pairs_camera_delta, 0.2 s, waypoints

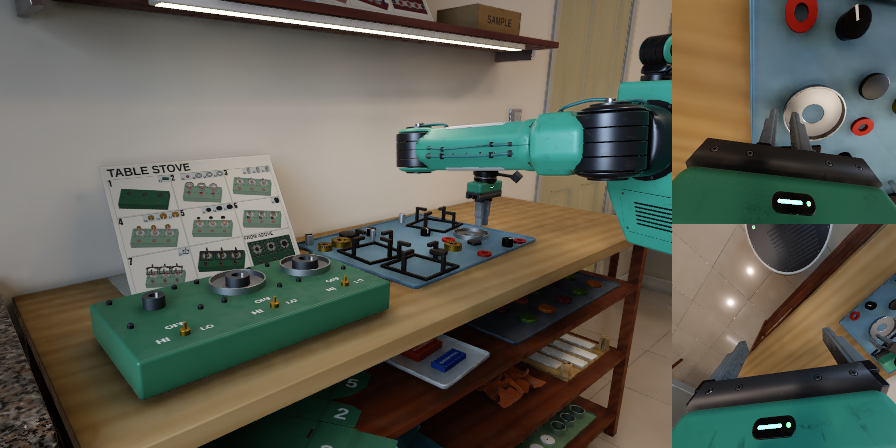R 777 -212 1205, 0 97 24, -100 2 -8, 110. L 430 -7 1430, -1 97 25, -77 15 -62, 18. Base. Camera 381, 0 -97 -24

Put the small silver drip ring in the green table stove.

L: position x=-1 y=+0 z=+0 | base forward=+0 left=+0 turn_left=+0.0
